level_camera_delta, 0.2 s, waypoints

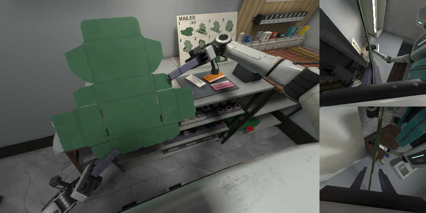R 39 252 369, -83 26 -48, 22 -64 -73, 44. L -168 435 148, 71 -44 55, 24 -58 -78, 3. Base. Head -18 49. Camera 407, 0 76 66, 100 0 0

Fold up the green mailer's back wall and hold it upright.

R456501486500500500492 L500500500500500500498 B500500500
